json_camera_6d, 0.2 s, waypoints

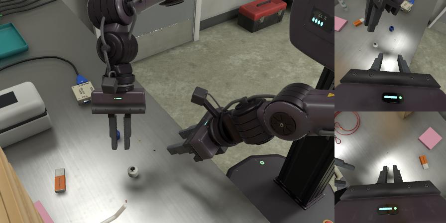R -103 70 707, 0 97 25, -100 1 -4, 16. L 27 67 715, -61 24 76, 52 -60 61, 42. Camera 653, 0 -71 -70
{"right": {"position": [-0.103, 0.070, 0.707], "rotation": [0.038, 0.247, -0.968, -0.999, 0.005, -0.038], "gripper": 0.016}, "left": {"position": [0.027, 0.067, 0.715], "rotation": [-0.602, -0.763, -0.237, 0.519, -0.599, 0.609], "gripper": 0.042}}

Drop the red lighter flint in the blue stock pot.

{"right": {"position": [-0.097, 0.108, 0.684], "rotation": [0.136, 0.293, -0.946, -0.989, 0.100, -0.111], "gripper": 0.016}, "left": {"position": [0.027, 0.068, 0.714], "rotation": [-0.602, -0.762, -0.237, 0.519, -0.600, 0.609], "gripper": 0.042}}
